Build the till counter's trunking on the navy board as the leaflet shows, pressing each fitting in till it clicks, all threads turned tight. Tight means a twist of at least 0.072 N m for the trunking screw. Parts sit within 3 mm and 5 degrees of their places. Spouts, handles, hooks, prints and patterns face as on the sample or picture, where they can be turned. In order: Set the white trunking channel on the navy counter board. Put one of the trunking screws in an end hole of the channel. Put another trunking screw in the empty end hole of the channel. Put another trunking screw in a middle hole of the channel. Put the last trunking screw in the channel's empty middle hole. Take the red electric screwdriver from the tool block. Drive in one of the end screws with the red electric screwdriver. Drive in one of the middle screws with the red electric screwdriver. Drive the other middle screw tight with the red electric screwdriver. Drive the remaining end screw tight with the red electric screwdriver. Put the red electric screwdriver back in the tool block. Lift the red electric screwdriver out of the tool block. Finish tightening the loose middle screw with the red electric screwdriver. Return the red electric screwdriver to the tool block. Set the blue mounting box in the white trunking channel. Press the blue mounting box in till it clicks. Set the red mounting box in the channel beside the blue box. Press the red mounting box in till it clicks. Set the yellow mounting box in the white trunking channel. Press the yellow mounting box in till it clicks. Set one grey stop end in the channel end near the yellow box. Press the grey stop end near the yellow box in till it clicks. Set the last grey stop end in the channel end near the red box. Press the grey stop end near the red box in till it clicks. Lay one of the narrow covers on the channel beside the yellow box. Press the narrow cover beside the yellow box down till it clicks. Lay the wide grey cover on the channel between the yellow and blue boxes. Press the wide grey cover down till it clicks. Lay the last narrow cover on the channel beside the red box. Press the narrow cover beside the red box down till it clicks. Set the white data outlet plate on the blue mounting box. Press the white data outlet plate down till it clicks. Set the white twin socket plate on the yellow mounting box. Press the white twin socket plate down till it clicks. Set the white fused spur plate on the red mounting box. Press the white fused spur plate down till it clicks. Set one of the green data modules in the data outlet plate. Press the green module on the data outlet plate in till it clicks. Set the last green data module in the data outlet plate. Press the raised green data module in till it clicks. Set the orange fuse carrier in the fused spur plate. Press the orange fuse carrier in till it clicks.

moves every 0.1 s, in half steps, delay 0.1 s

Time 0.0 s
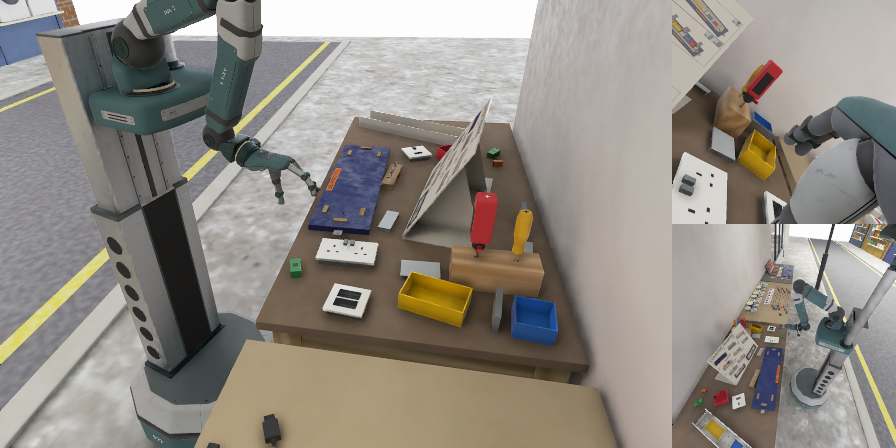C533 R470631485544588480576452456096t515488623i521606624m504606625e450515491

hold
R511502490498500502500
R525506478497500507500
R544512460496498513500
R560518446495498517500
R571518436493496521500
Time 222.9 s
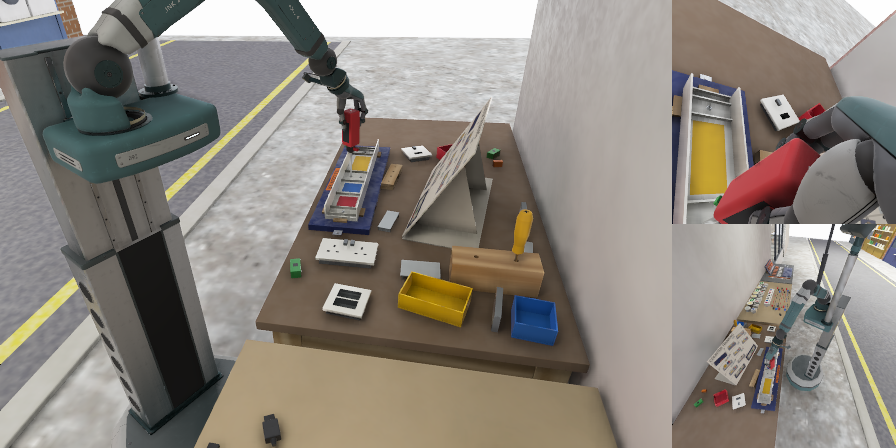C533 R506622577499600501576500564036t514520624i524570625m506571625e440506515

hold
hold
Rt511541485i497481494m498478491
hold
R502510494t518541485m498476491
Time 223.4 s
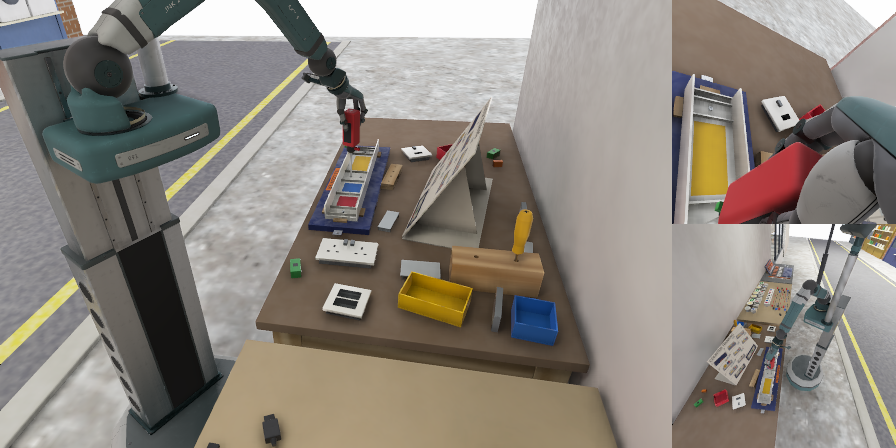C533 R506622578499600501576500565035t505521623i524568625m507573626e440507515

Rt521542484i498484495
R506510492t524542484i498486495
Rt525542484m498476490
R506512492t526543483
hold
Rt527543482
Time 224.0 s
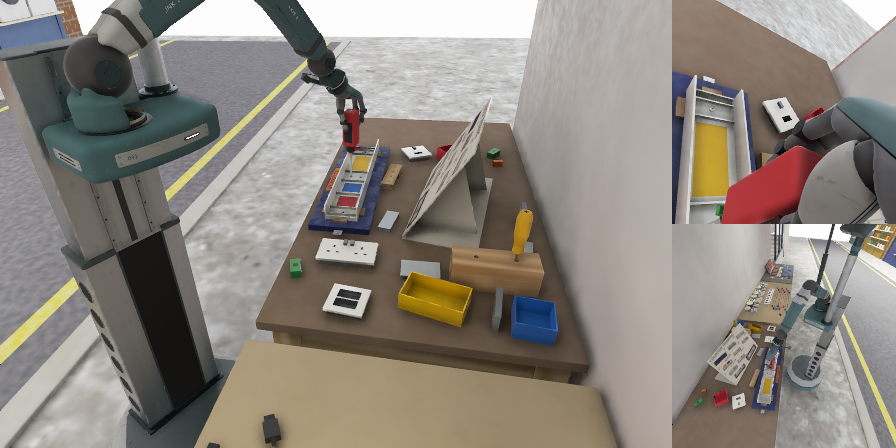C533 R505622578500600501575500566034t502520623i524566624m507572625e440507515

R506510490t528543482i497485495
hold
hold
R506512490
hold
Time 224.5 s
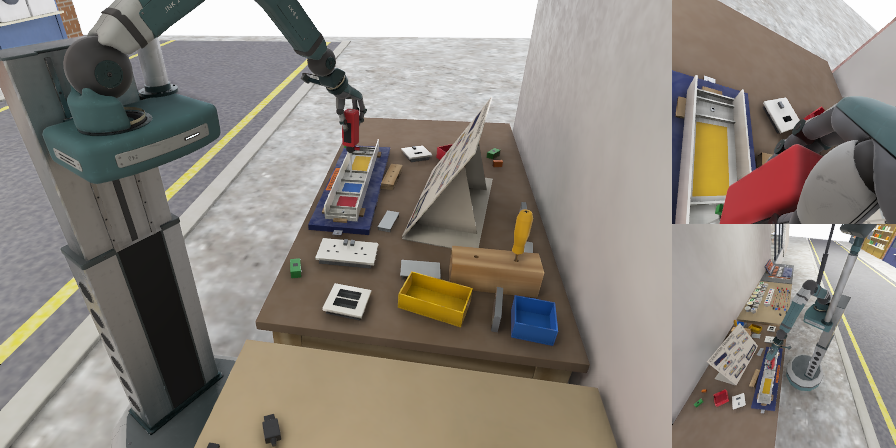C533 R505622578500600501575500566035t505520623i524566625m507572625e440507515

hold
R506510490
hold
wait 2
R509512488
hold
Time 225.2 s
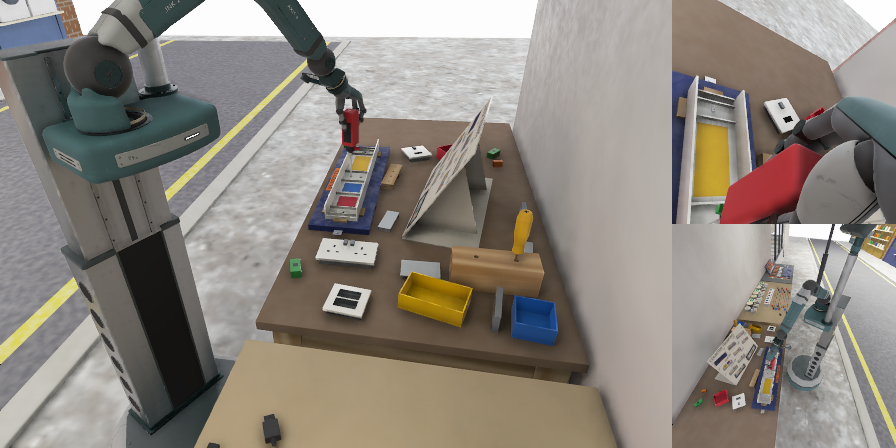C533 R505622579500600501575500566035t506520623i524567625m507572625e440507515

R509510488t525544482i497483494
hold
hold
hold
hold
R509512488
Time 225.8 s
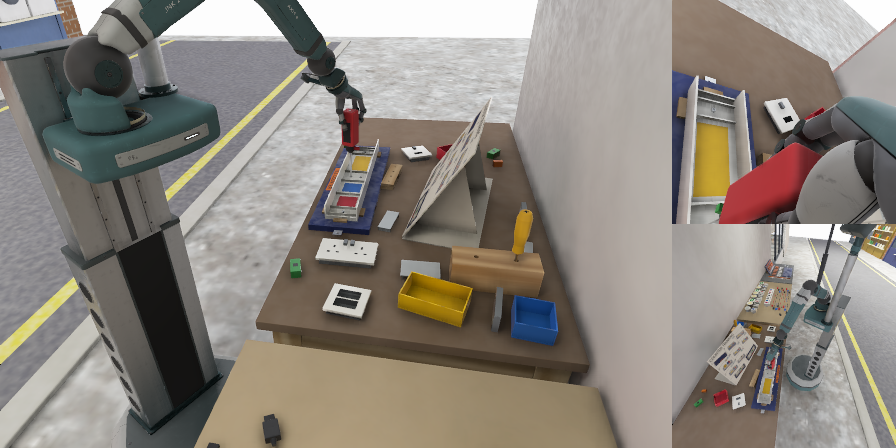C533 R505622579500600500575500566035t508519624i524567625m507572625e440507515

hold
hold
R509510488
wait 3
Ri496481494
hold
hold
R502508496496496498500
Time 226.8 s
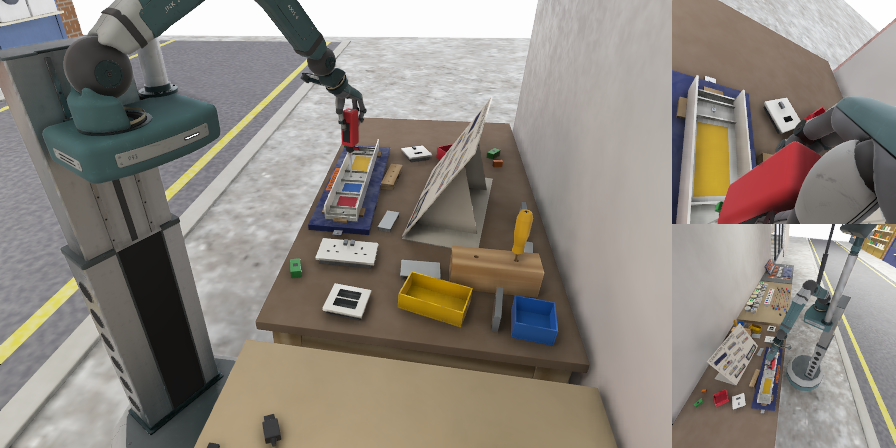C533 R505622579500600500575500566035t509519624i523568625m507572625e440507515

R496506502492484494500
R490506506490478490500
R486506507490478490500
R490504502492486494500t518544482i498480493m499479491
R498498496496494498500
